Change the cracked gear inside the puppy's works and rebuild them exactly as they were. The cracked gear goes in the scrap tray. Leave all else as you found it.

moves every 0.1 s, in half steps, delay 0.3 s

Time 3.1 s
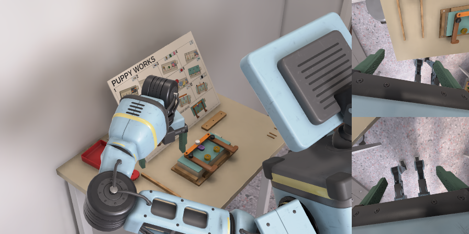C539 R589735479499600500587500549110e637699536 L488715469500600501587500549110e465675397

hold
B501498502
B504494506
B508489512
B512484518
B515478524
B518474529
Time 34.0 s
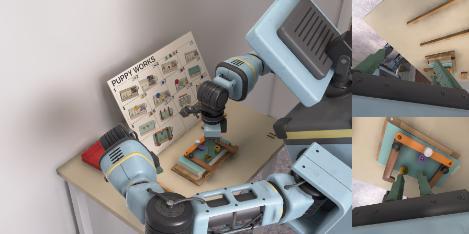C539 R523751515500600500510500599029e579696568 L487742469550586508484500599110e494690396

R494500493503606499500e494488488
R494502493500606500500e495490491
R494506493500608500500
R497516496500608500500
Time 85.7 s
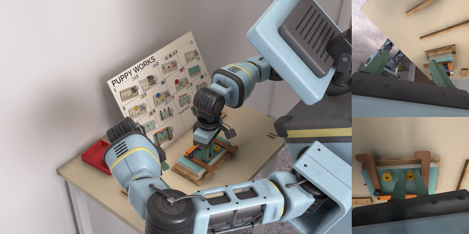C539 R520754512500600499444500417019e577700564 L491739471549587508484500599090e494688396

R500500500501606498500
R500500500503606499500
R500500500503606499500e502496501
R500500500500606500500
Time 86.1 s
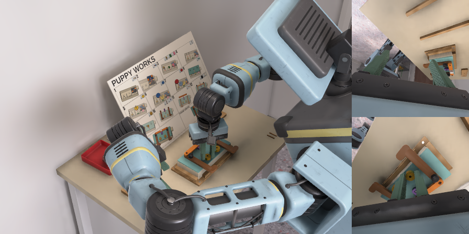C539 R520754512500600499402500481019e577699564 L491739472549587508484500599090e494688396

R500500500500606500500
R500500500500608500500e500496500
R500500500500606500500
R500500500503606499500
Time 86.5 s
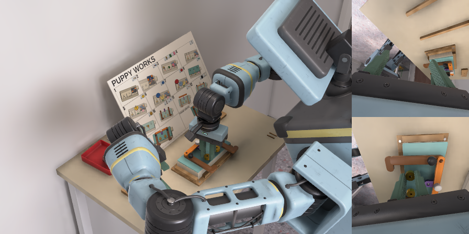C539 R520754512500600500417500556019e577699564 L491739471549587508484500599090e494688396

R500500500503606499500e497498496
R500500500502606501500
R499500502502606501500
R499500502500606500500e500496500
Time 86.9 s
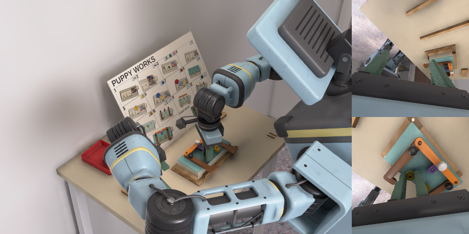C539 R520754512500600500481500598019e577699564 L491739471549587508484500599090e494688396

R499500502500606500500
R500500500502608501500
R500500500503608499500e497496496
R500500500501606498500
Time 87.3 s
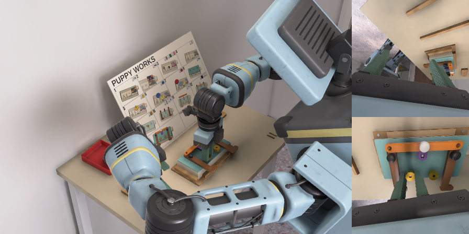C539 R520754512500600499556500583019e577699564 L491739471549587508484500599090e494688396

R500500500500606500500
R500500500502606501500e500494500
R500500500503582499500
R500500500500542500500
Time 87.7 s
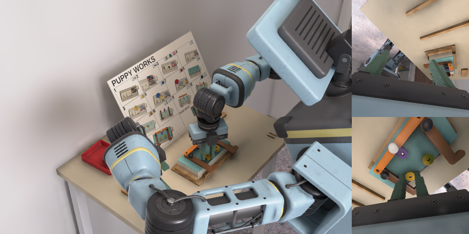C539 R520755512500600500598500519019e577698564 L491739471549587508484500599090e494688396

R500500500500512500500
hold
hold
R500500500500500500510
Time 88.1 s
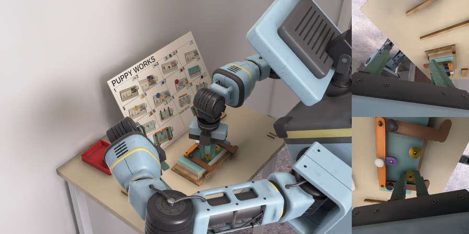C539 R520755512500600500596500472019e577698564 L491739471549587508484500599090e494688396

R500500500500500500507
hold
hold
R500500500500476500500
R500498500500434500500
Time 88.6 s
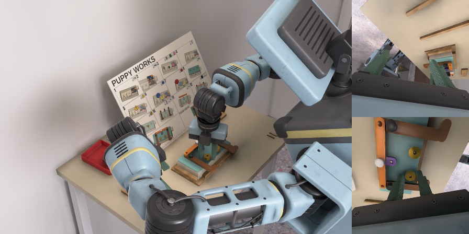C539 R520755512500600500596500471029e577698564 L491739471549587508484500599090e494688396

R500496500500404500500e502498501
R500496500498396499500
R500496500498394499500
R500498500500394500500e500498500
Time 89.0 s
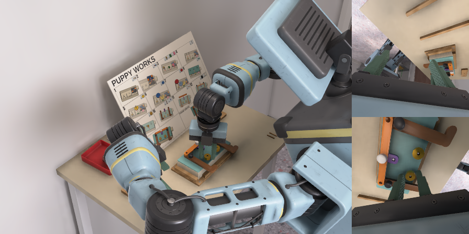C539 R520755512500600500599500484026e577698564 L491739471549587508484500599090e494688396

R500496500499394502500
R500498500500392500500
R500500500500394500500e500500500
R500500500498394499500
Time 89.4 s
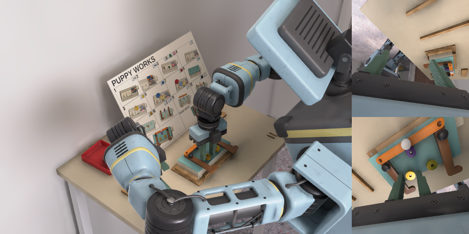C539 R520754512500600500576500565026e577698564 L491739472549587508484500599090e494688396

R500500500498394499500
R500500500500394500500e502498501
R500500500500394500500
R500500500500394500500
